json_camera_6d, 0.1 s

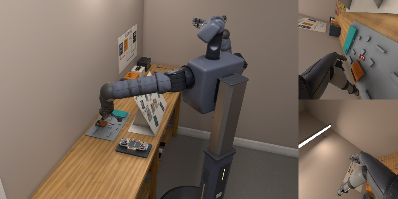R 312 -528 1950, -98 -18 2, 11 -54 84, 96, tips 15 -12 123, 21 106 124, 4 106 125, -13 107 122, -28 104 102. L -321 133 1924, -58 61 55, -29 47 -83, 72, tips 15 12 123, 15 -105 124, 7 -44 74, -10 -40 66, -22 -39 59. Base. Camera 1135, 4 -87 -50
{"right": {"position": [0.312, -0.528, 1.950], "rotation": [0.139, -0.826, -0.546, 0.109, -0.536, 0.837], "gripper": 0.096, "thumb": [0.015, -0.012, 0.123], "index": [0.021, 0.106, 0.124], "middle": [0.004, 0.106, 0.125], "ring": [-0.013, 0.107, 0.122], "little": [-0.028, 0.104, 0.102]}, "left": {"position": [-0.321, 0.133, 1.924], "rotation": [0.763, 0.639, 0.098, -0.290, 0.473, -0.832], "gripper": 0.072, "thumb": [0.015, 0.012, 0.123], "index": [0.015, -0.105, 0.124], "middle": [0.007, -0.044, 0.074], "ring": [-0.010, -0.040, 0.066], "little": [-0.022, -0.039, 0.059]}, "base": [0.000, 0.000, 0.000]}

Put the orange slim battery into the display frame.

{"right": {"position": [0.312, -0.528, 1.950], "rotation": [0.141, -0.824, -0.548, 0.109, -0.537, 0.836], "gripper": 0.096, "thumb": [0.015, -0.012, 0.123], "index": [0.021, 0.106, 0.124], "middle": [0.004, 0.106, 0.125], "ring": [-0.013, 0.107, 0.122], "little": [-0.028, 0.104, 0.102]}, "left": {"position": [-0.322, 0.138, 1.926], "rotation": [0.761, 0.642, 0.093, -0.297, 0.472, -0.830], "gripper": 0.052, "thumb": [0.015, -0.004, 0.124], "index": [0.015, -0.094, 0.125], "middle": [0.007, -0.044, 0.073], "ring": [-0.010, -0.041, 0.066], "little": [-0.021, -0.039, 0.059]}, "base": [0.000, 0.000, 0.000]}
